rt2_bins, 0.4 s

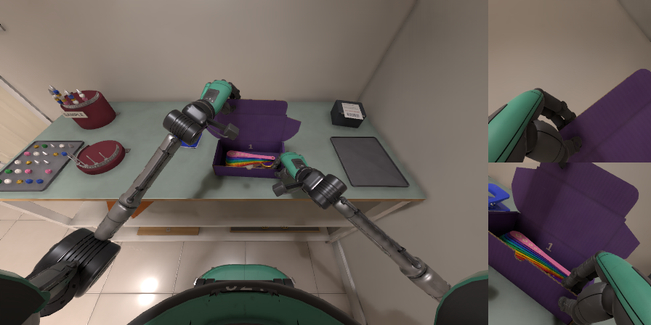R 453 -113 836, 32 22 -92, 93 12 35, 0, tips 16 38 124, 26 53 126, 6 50 123, -10 43 56, -22 41 51. L 591 34 1012, 66 -30 -69, -64 26 -72, 4, tips 16 -34 123, 24 -56 125, 6 -49 123, -10 -42 56, -22 -41 51. Base. Head 0 46. Camera 126 2 1304, 61 0 -79, 0 -100 0

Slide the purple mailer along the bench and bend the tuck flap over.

0 128 128 128 128 128 128 255 128 128 128 128 128 128 128 128 128 128 128 128 128 128 128 128 128 128 128 128 128 255 128 128 128 128 128 128 128 128 128 128 128 128 128 128 128 128 155 128 128 128
